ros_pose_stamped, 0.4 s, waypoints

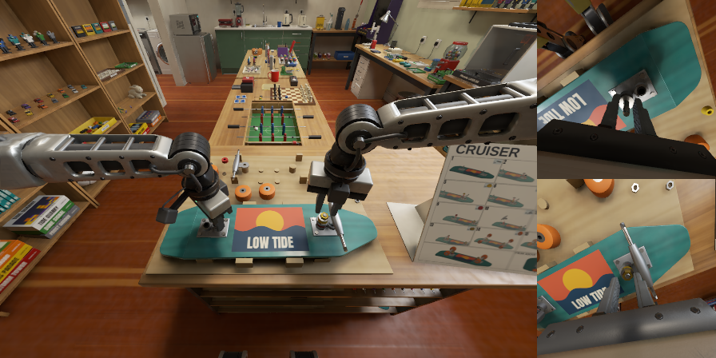R 371 -138 123, 0 0 -100, -22 -98 0, 25. L 366 132 78, 0 0 -100, 70 71 0, 24. Base. Head 0 45. Camera 121 0 473, 71 0 -71, 0 -100 0
right_pose: {position: {x: 0.3714, y: -0.1379, z: 0.1229}, orientation: {x: 0.994, y: -0.110, z: 0.001, w: 0.001}}
right_gripper: {position: 0.0255}
left_pose: {position: {x: 0.3660, y: 0.1315, z: 0.0777}, orientation: {x: -0.380, y: -0.925, z: -0.001, w: 0.001}}
left_gripper: {position: 0.0237}
base: {forward: 0.0000, left: 0.0000, turn_left: 0.000}
head: {pan: -0.002, tilt: 0.786}

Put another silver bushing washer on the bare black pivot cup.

left_pose: {position: {x: 0.3663, y: 0.1318, z: 0.0683}, orientation: {x: -0.380, y: -0.925, z: -0.001, w: 0.000}}
left_gripper: {position: 0.0209}
base: {forward: 0.0002, left: 0.0001, turn_left: 0.000}
head: {pan: -0.004, tilt: 0.784}
